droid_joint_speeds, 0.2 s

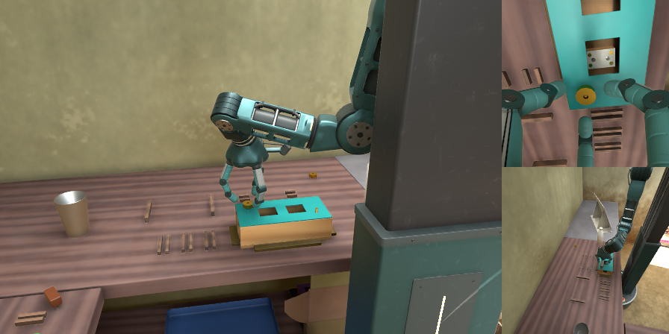R joints -75 4 101 -41 -114 -84, 221 267 95, 0 0 -100, -81 58 0, 51, tips 0 -34 152, 29 17 153, -29 17 152. Torso joints 838. Base. Camera -621 358 534, 91 -11 -39, -13 -99 -3

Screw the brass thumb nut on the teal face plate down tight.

[-0.03, -0.05, 0.08, -0.02, 0.11, -0.19, 0.72, 0.000, 0.013, 0.000, -0.011, -0.008, 0.000, 0.011, -0.005, 0.000, 0.000, 0.000, 0.000, 0.00]
